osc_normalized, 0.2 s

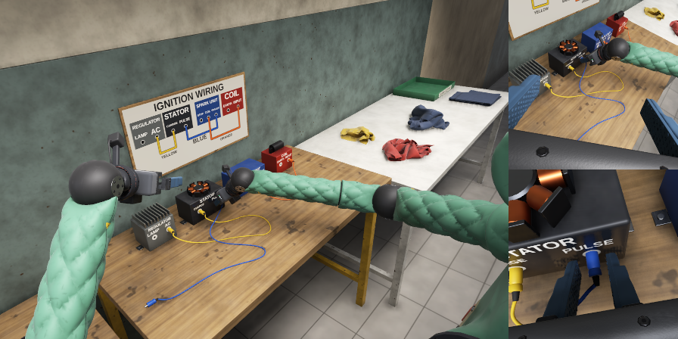R 1089 -69 61, 68 12 -72, 18 -98 0, 29. L 758 269 436, 60 -66 -46, -75 -66 -3, 110. Camera 35 482 830, 72 -50 -47, -59 -80 -6

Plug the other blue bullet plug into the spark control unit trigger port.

[-0.085, 0.028, 0.070, -0.002, 0.002, 0.015, 0.47, 0.000, 0.002, 0.000, 0.000, 0.000, 0.001, -1.00]
